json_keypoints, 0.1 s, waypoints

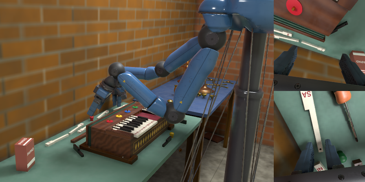R 646 -357 44, 0 0 -100, -91 40 0, 27. L 584 217 202, 47 0 -88, 0 100 0, 94. Base. Camera 98 1492 677, 21 -94 -27, -97 -23 4
{"right": {"points": [646.0, -356.6, 163.6, 667.3, -366.3, 43.5, 624.4, -347.3, 43.6]}, "left": {"points": [528.2, 216.9, 307.8, 584.3, 273.8, 201.7, 584.2, 159.8, 201.7]}, "base": [0.0, 0.0, 0.000]}

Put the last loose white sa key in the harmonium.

{"right": {"points": [646.1, -355.8, 140.8, 667.9, -366.0, 21.0, 625.1, -346.9, 20.7]}, "left": {"points": [528.3, 216.7, 307.6, 584.4, 273.7, 201.5, 584.3, 159.7, 201.4]}, "base": [0.1, -0.1, 0.000]}
